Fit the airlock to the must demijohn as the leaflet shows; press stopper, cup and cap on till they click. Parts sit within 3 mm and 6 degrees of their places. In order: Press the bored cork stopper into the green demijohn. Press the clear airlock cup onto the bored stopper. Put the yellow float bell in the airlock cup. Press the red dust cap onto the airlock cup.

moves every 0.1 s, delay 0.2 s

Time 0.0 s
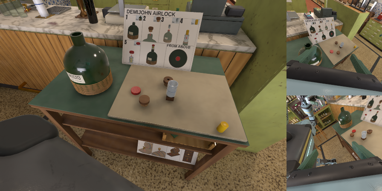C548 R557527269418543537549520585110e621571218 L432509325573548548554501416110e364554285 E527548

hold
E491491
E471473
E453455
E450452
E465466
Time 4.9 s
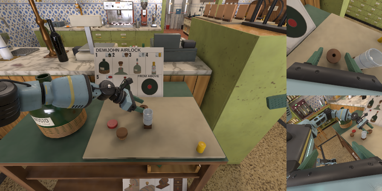C536 R547531278412543519530520593110e621575242 L504606373578559521525500403071e409548310 E515536

L499500500500500500460
L500500500500500500460
L500500500500500500460
L500500500500501500460
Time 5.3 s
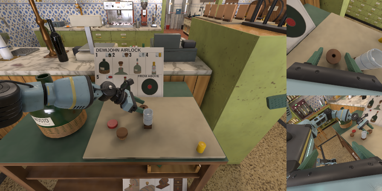C536 R547531278412543519530520593110e621575242 L504607373578559520525500403064e409548310 E515536

L500500500500501500490
L500500500500500500490
L500500500500500500490
hold
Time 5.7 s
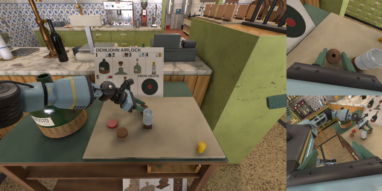C536 R547531278412543519530520593110e621575242 L504607373578559520524500403046e409549310 E515536

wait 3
L497491499500497500500
L492480498500495500500
L481470496500492500500
L472466492500489500500e470463486
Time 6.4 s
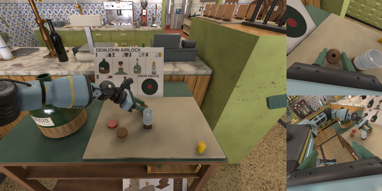C536 R547531278412543519530520593110e621575242 L503603373577559523528500404046e407544309 E515536

L465463490500487499500e470455480
L461465489499485500500e474447475
L460468489499484500500
L461472489500484500500
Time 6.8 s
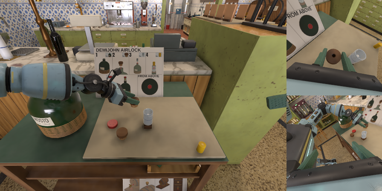C536 R547531278412543519530520593110e621575242 L488588369572559537546500411046e395525301 E515536

L460471490500483500500
L458472489499482501500
L457473489499482501500
L456474490500482501500
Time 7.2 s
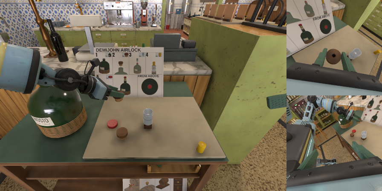C536 R547531278412543519530520593110e621575242 L473577365562558552564499423046e392507291 E515536

L459477491500483501500
L465480492500485501500e510470470
L469483492500486501500e503480473
L469484492500487501500e497486474
